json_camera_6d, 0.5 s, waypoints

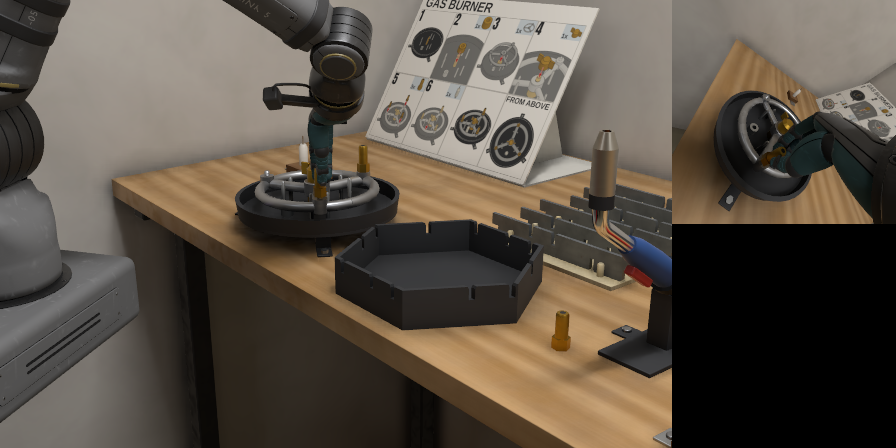R -19 -64 1131, -3 93 38, -7 -38 92, 2, tips 12 32 104, 18 50 106, 4 43 103. Base. Camera 1255, -2 -94 -33
{"arm": {"position": [-0.019, -0.064, 1.131], "rotation": [-0.997, 0.000, -0.074, -0.069, -0.377, 0.924], "gripper": 0.002, "thumb": [0.012, 0.032, 0.104], "index": [0.018, 0.050, 0.106], "middle": [0.004, 0.043, 0.103]}, "base": [0.000, 0.000, 0.000]}

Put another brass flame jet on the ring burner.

{"arm": {"position": [-0.022, -0.063, 1.128], "rotation": [-0.657, -0.281, 0.700, 0.754, -0.283, 0.593], "gripper": 0.000, "thumb": [0.017, 0.048, 0.098], "index": [0.017, 0.035, 0.100], "middle": [0.004, 0.042, 0.103]}, "base": [0.000, 0.000, 0.000]}
